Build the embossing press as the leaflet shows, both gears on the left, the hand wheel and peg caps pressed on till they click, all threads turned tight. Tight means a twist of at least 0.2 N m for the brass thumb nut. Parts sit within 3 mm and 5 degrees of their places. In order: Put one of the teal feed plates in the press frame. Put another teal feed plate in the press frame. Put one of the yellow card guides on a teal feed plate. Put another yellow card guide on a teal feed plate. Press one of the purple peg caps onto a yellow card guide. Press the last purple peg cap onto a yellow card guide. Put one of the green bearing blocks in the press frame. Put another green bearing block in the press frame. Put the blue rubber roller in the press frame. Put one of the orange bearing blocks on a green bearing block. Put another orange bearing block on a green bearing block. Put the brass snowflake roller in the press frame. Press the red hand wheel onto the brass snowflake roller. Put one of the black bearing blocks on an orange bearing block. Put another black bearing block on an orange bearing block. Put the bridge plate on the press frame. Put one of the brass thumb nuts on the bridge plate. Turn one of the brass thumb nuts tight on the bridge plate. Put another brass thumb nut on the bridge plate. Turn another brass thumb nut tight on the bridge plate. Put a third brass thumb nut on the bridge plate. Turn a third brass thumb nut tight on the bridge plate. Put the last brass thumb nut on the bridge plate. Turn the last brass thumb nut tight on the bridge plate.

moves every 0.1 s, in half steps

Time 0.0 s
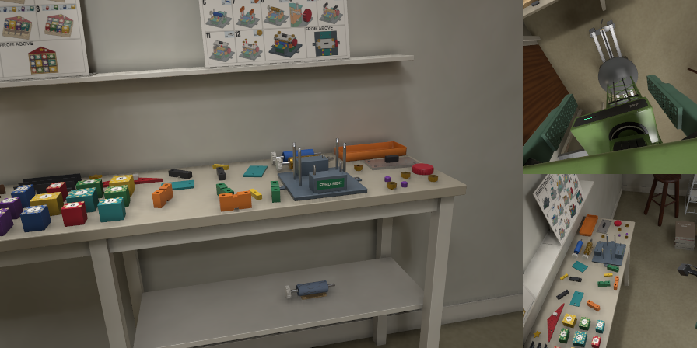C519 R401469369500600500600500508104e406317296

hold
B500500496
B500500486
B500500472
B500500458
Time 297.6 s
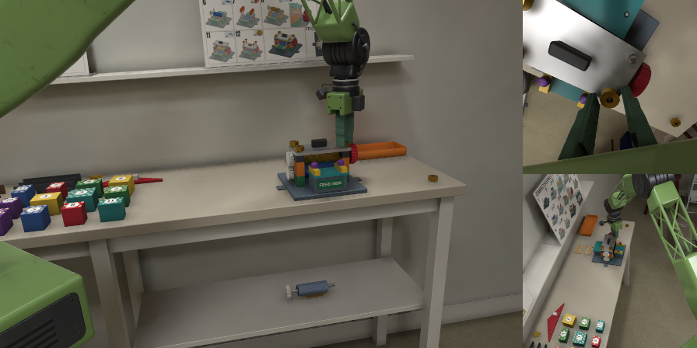C519 R553575500500600500554500584031e499431437

R500500500500420500500
R500500500501420502500
R500500500501420502500
R500500500500422500469
R500500500500446500500
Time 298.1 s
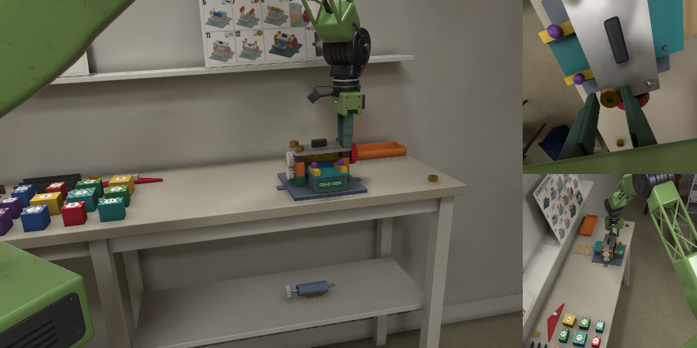C519 R553575500500600500482500598029e499431437

R500500500500476500500
hold
hold
hold
R501500502500536500500
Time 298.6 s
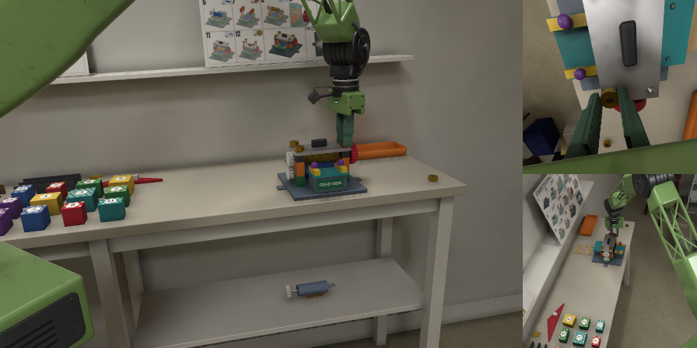C519 R553575500500600500471500596023e499432437

R501500502500570500500
R501500502500580500500
R500500500500582500500
R500500500500582500500
R500500500499582498500
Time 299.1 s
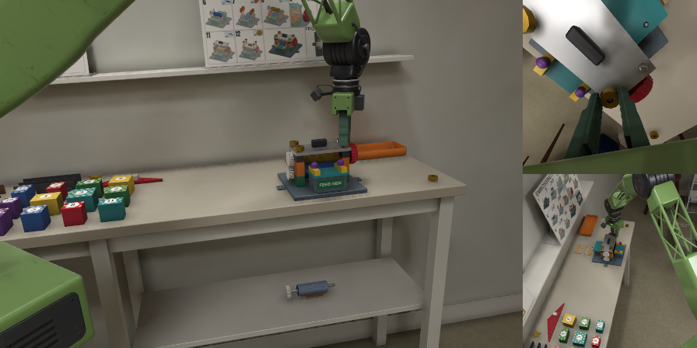C519 R553575500499600500541500591023e500431437

R500500500499582498500
R500500500500582500500
R500500500500580500500
R500500500500580500500
R500500500500582500500
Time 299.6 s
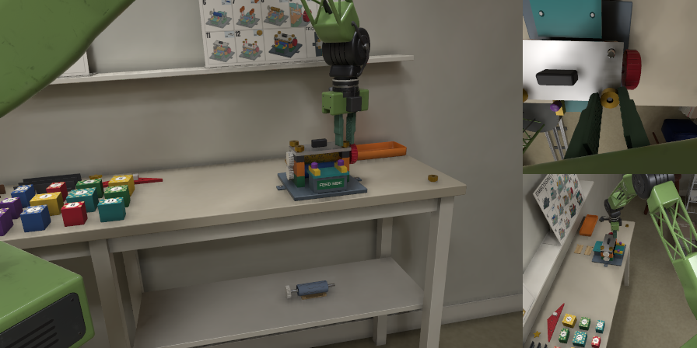C519 R553575500500600500593500537023e499431437

R500500500500582500500
R500500500500580500500
R500500500500580500500
R500500500500580500500
R500500500500582500500
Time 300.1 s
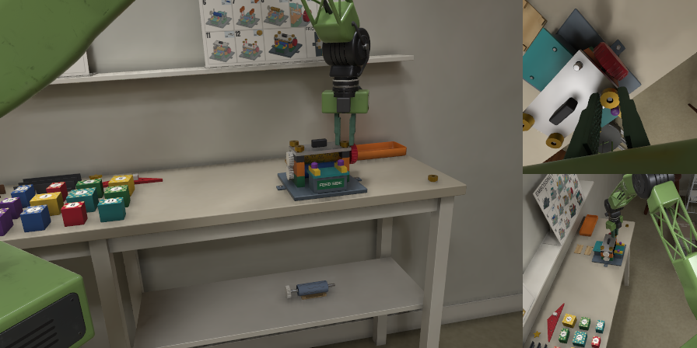C519 R553575500500600500593500463023e499431437

R500500500500582500500
R500500500500580500500
R500500500500580500500
R500500500500582500500
R500500500500582500500
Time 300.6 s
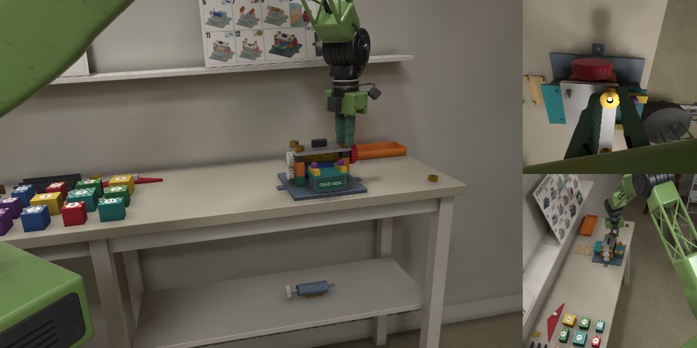C519 R553575500500600500541500409023e499431437

R500500500500580500500
R500500500498580501500
R500500500498582501500
R500500500500582500500
R500500500499582498500
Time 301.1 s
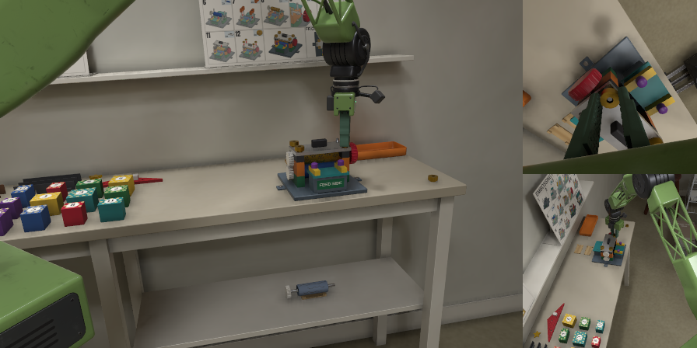C519 R553575500500600500467500406024e500431437

R500500500500582500500
R500500500500576500500
R500500500500564500500
R498500501500558500500
R500500500500556500500
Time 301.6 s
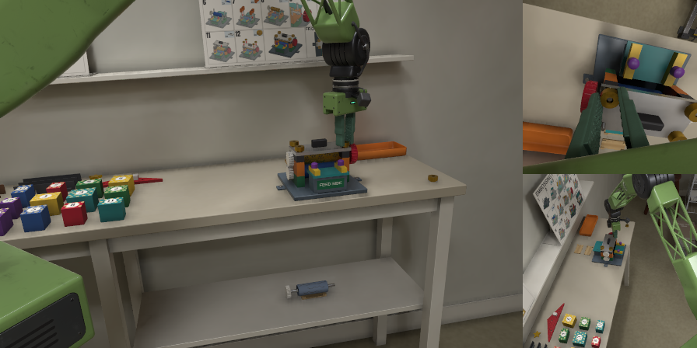C519 R553575500500600500416500446022e499431437

R500500500500540500500
R500500500500518500500
hold
hold
R500500500500518500500
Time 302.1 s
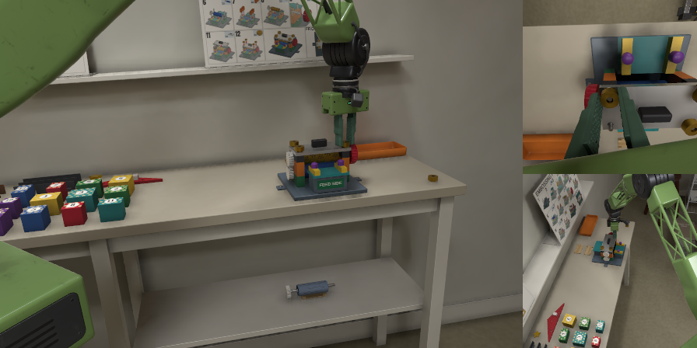C519 R553575500500600500408500460023e499431437

R500500500500532500500
R500500500500536500500
R500500500500534500500
R500500500500522500500
hold
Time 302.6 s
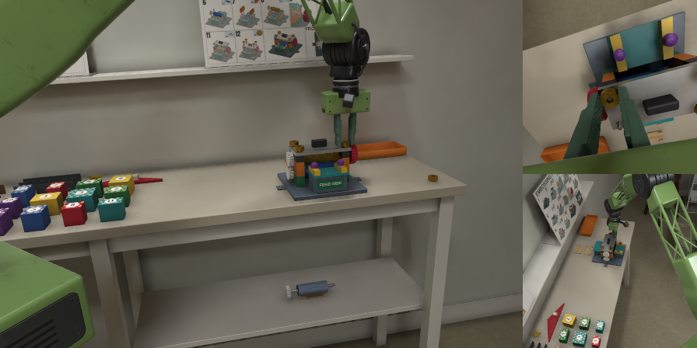C519 R553575500500600500401500485024e499431437

hold
R500500500500516500500
R500500500500530500500
R500500500500536500500
R500500500500534500500
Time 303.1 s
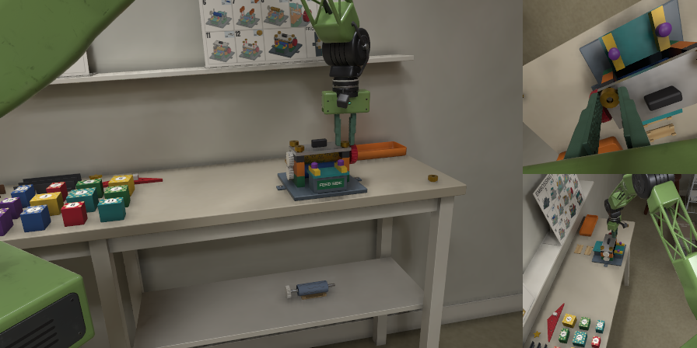C519 R553575500500600500400500504023e499431437

R500500500500520500500
hold
hold
R500500500500514500500
R500500500500530500500
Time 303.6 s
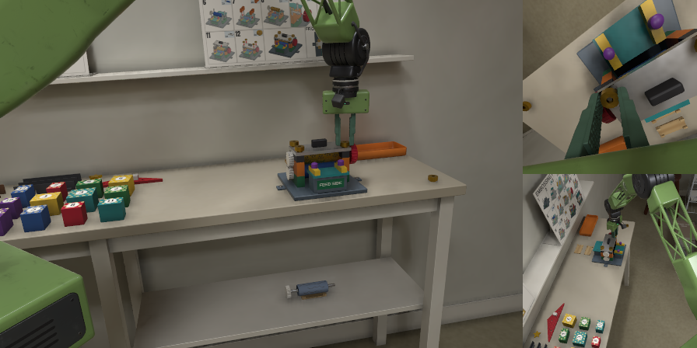C519 R553575500500600500401500516022e499431437

R500500500500536500500
R500500500500534500500
R500500500500524500500
hold
hold
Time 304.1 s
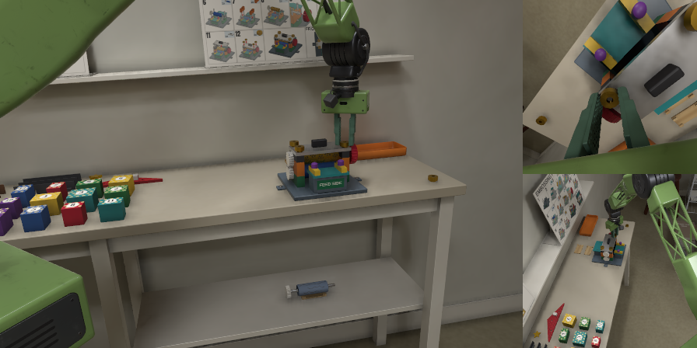C519 R553575500500600500407500537023e499431437

R500500500500502500510
R500500500500502500508
hold
hold
R500496500
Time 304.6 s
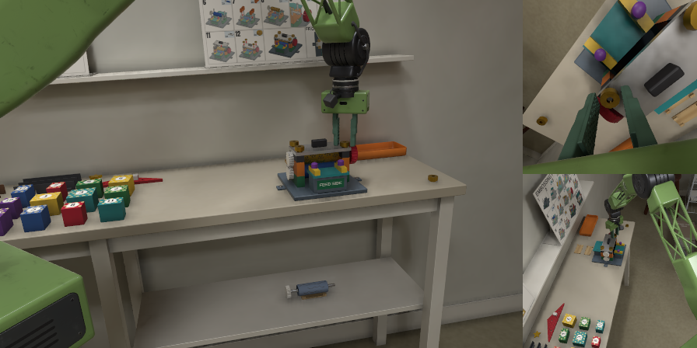C519 R553575500500600500407500538031e499431437

R503478500500498500500
R510462499500494500500
R528464499500480500500
R551478501500464500509
R577504500498448501500
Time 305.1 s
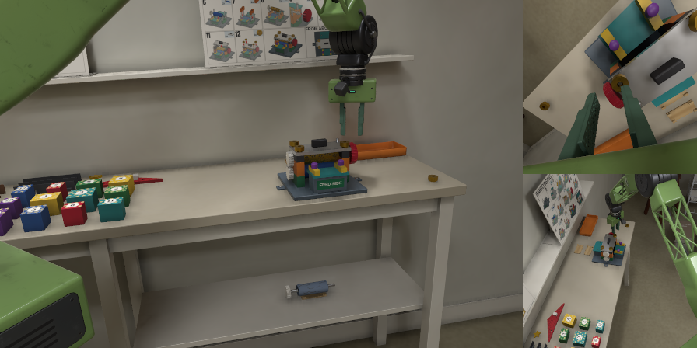C519 R559568501500600500403500523031e501430434

R592526500500434500500
R601542501500430500500
R599540499500430500500
R599538499502428499500
R599540499502428499500
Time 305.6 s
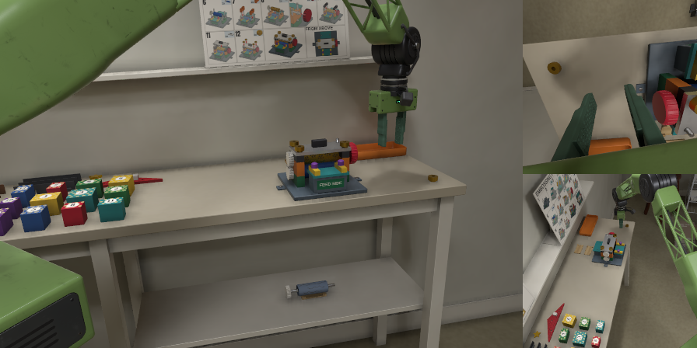C519 R585577501499600500408499460040e517448435

R599538499502430499500
R598538501500430500500
R585538501500438500500
R565540499502452499500
R541538499502470499500
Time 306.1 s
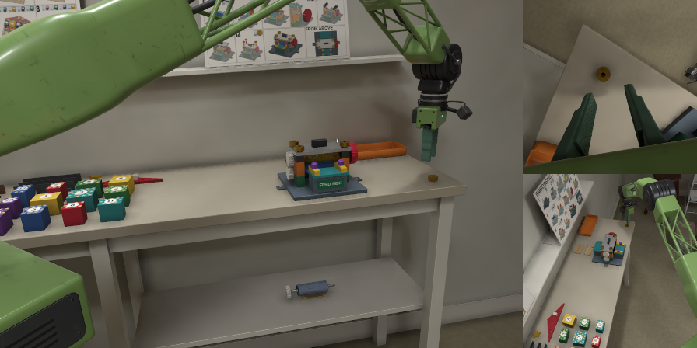C519 R609587501499600500446499416040e532470435

R518530500502486499500
R506520500
R502508499
hold
hold
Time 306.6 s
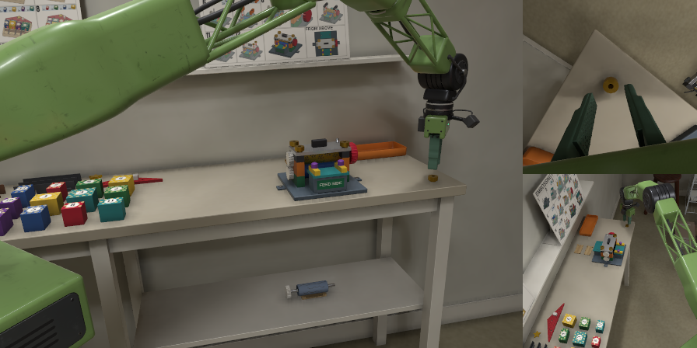C519 R611592501500600500452500413040e534474435

hold
R499524498
R497544497
R499546498
R500528500
R500516500
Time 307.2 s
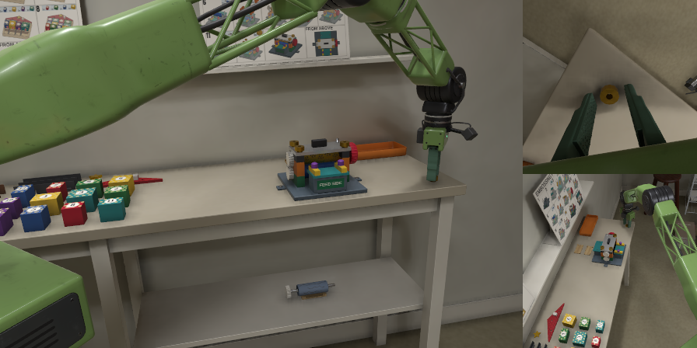C519 R611600500500600500452500413040e535479436

hold
hold
R500498500500500500460
hold
hold
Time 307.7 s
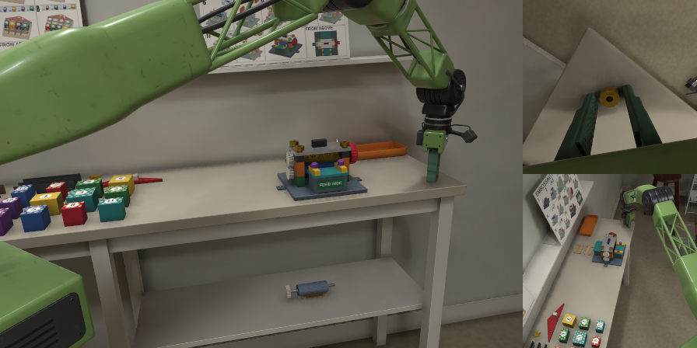C519 R611601500500600500452500413031e535479436

hold
hold
hold
hold
hold
R498480501500496500500
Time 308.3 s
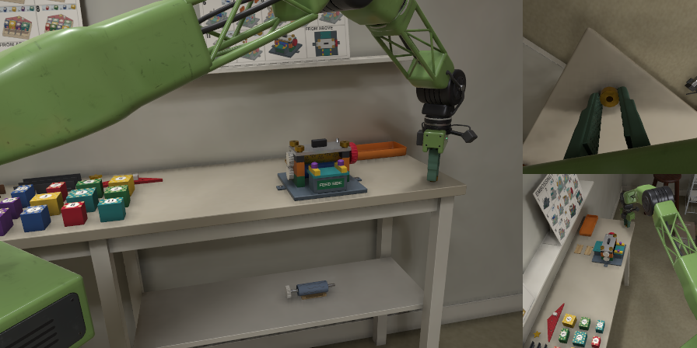C519 R611601500500600500452500412024e535479436

R493460501500488500500
R480456504500472500500
R465468509500454500500
R449472512500438500500
R441468514500424500500
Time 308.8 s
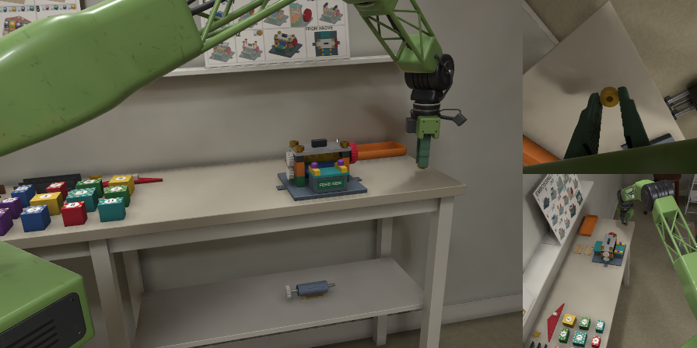C519 R602591502500600500491500400024e530469436

R438468514500418500500
R438470514498418501500
R438468514498418501500
R439468515500418500500
R438470514500418500500
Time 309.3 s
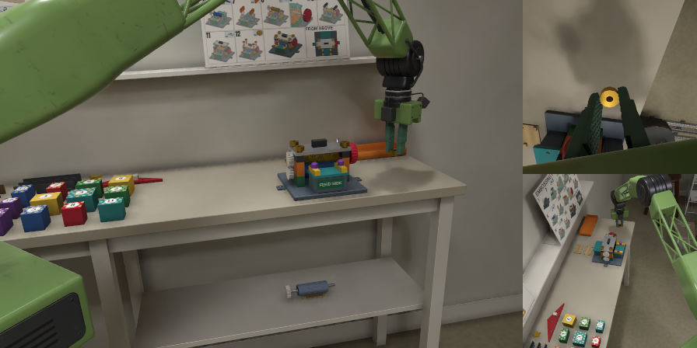C519 R586583506500600500563500423024e519455439

R436468515500418500500
R438470514498418501500
R438470514498418501500
R436470515500418500500
R438468514501420502500
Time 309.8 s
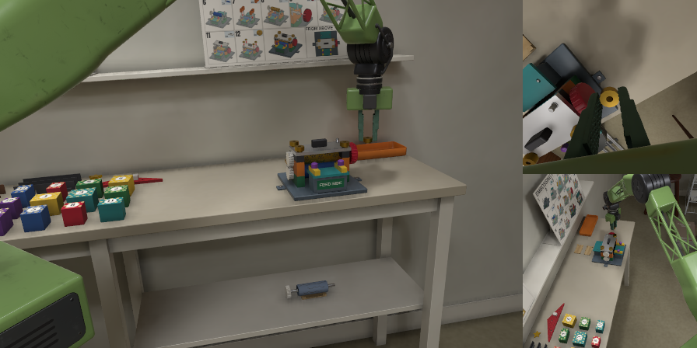C519 R568574510500600500599500489024e508443440

R438470514500420503500
R441470514500420500500
R444472511500426500500
R454476511500436500500
R464490507498452501500
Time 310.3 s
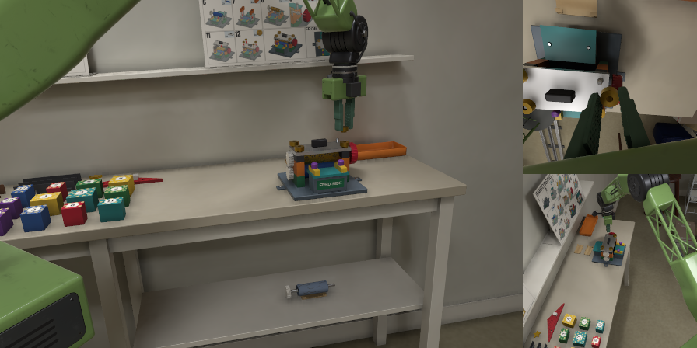C519 R554567513500600500584500554024e498434441

R471502506498466501500
R483514504500480500500
R494520502500490500500
R500516500
hold
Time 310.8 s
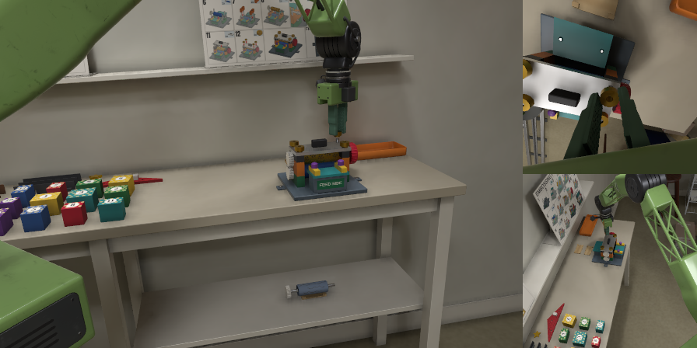C519 R551571513500600499576501565024e496435443

hold
hold
hold
R501502502
R501506502
R500508500
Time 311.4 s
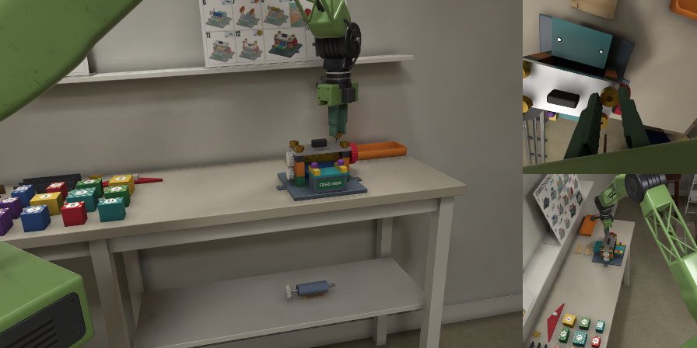C519 R551572514500600499576501565024e496435443

R500510500
R500510500
R500510500
hold
hold
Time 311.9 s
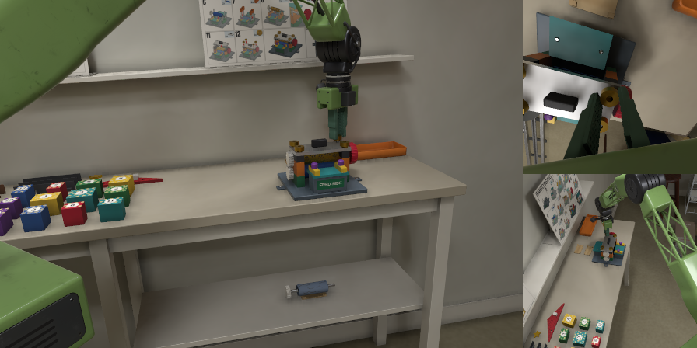C519 R551574513500600499576501565024e497436444

R500502500500534500500
R500502500502568499500
R500502500500580500500
R500502500500582500500
R500502500500582500500
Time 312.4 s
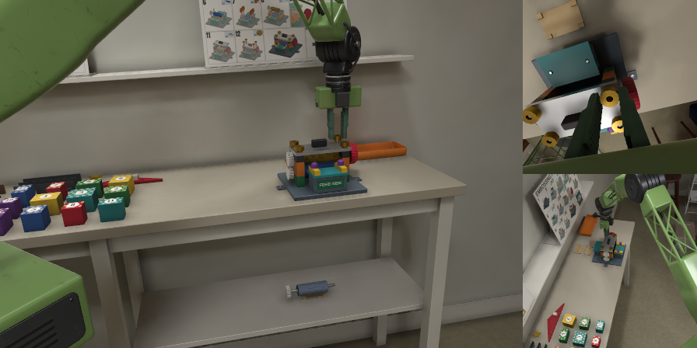C519 R551574513500600500600500507024e497436444

R500502500500580500500
R501502502500580500500
R501502502500580500500
R501502502500582500500
R501502502499582498500
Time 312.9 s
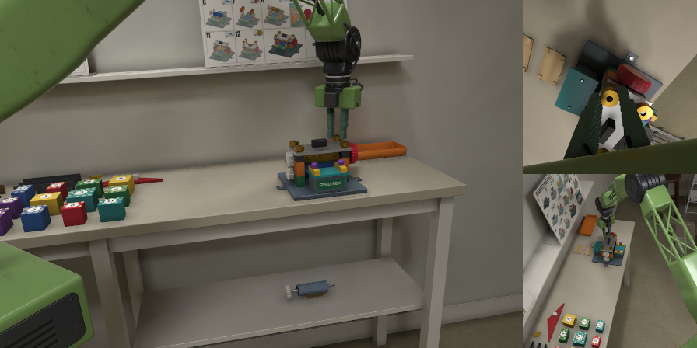C519 R550574513499600500576500436024e497436444

R501502502499580498500
R501502502500580500500
R501502502500582500500
R501502502499582498500
R501502502499580498500
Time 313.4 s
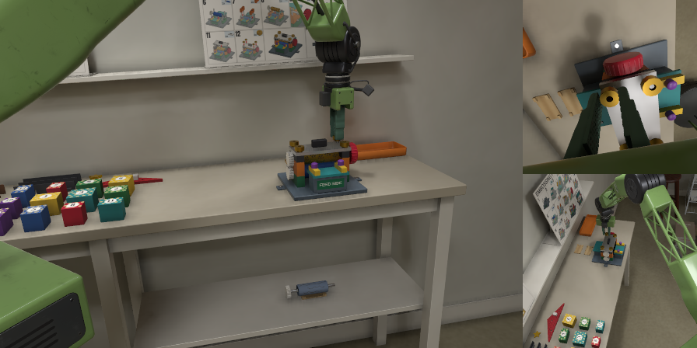C519 R550574514500600500510500401024e497436444

R501502502500580500500
R503502500500582500500
R503502500499582498500
R503502500499580498500
R501502502500580500500
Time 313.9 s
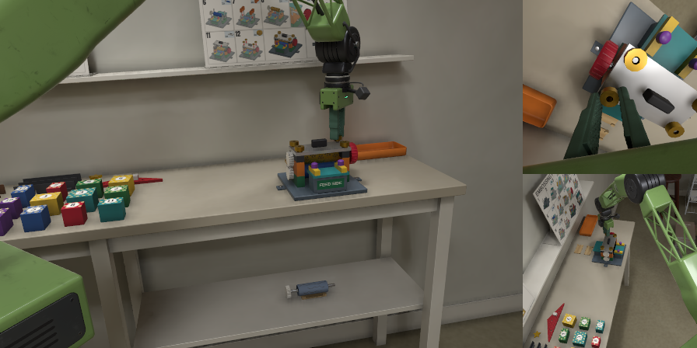C519 R550574514500600500439500421024e497436444

R503502500500580500500
R503502500500582500500
R503502500500582500500
R503502500500580500500
R503502500500580500500
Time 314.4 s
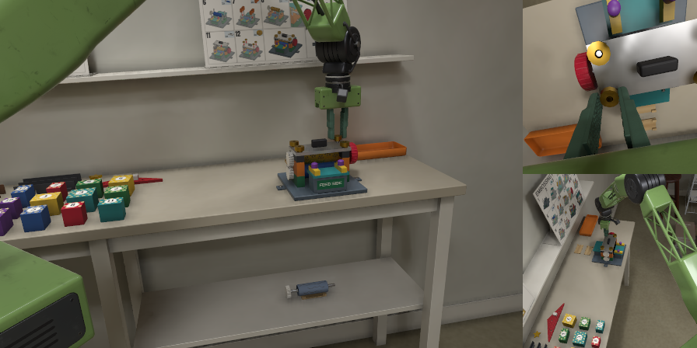C519 R550574514500600500401500485024e497436444

R503502500500582500500
R503502500500582500500
R502502499498574501510
R502502499500546500507
R502502499500516500500
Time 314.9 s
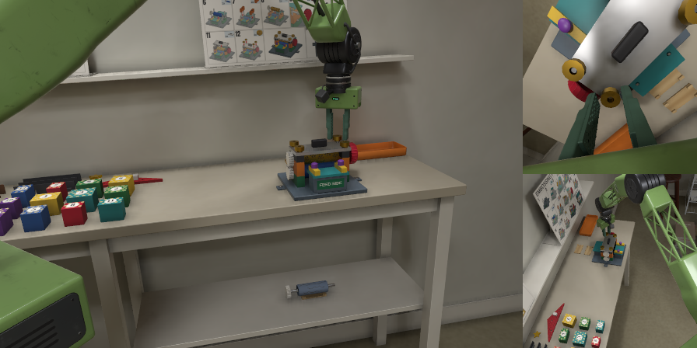C519 R551574514500600500410500543031e497437444

R500498500
R501500502500500500500
hold
R500500500
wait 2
R497500500500466500500
R497498500500432500500
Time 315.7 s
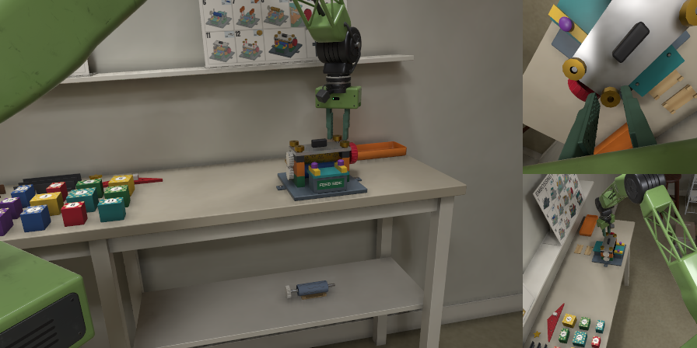C519 R551574514500600500406500534031e497436444

R497498500500420500500
R499500498500420500500
R500500500500422500500
R500500500500422500500
R500500500500420500500
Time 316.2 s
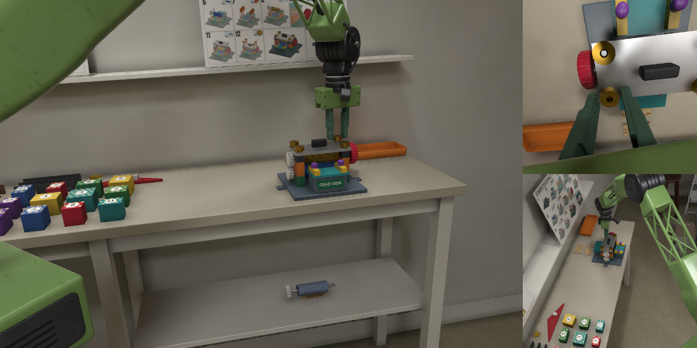C519 R550574514500600500408500461031e497436444

R500500500500420500500
R500500500500420500500
R500500500500420500500
R500500500500420500500
R500500500500420500500
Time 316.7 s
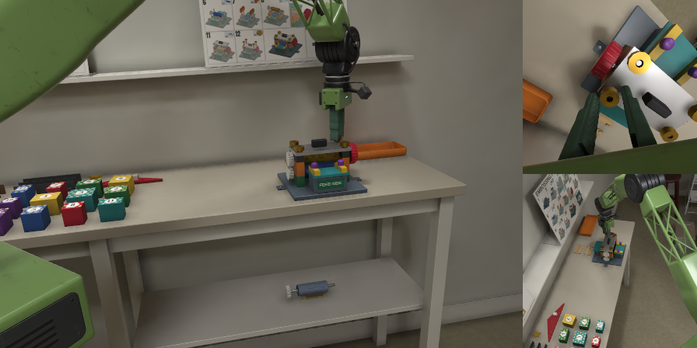C519 R550574514500600500460500408031e496436444

R500500500500420500500
R500500500500420500500
R500500500500422500500
R500502500500422500500
R500502500500420500500
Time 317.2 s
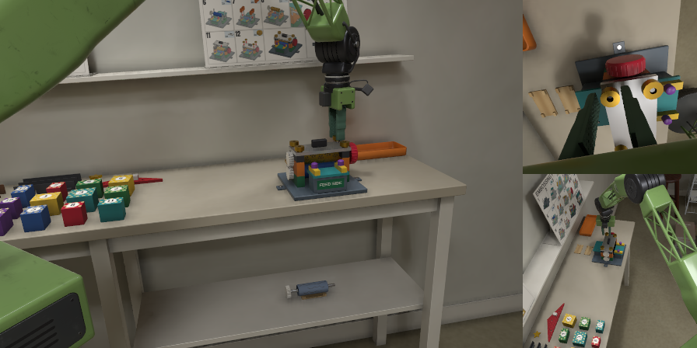C519 R550574514500600500533500406031e496436444

R500500500500420500500
R500498500500420500500
R500500500500420500500
R500500500500420500500
R500500500498420501500
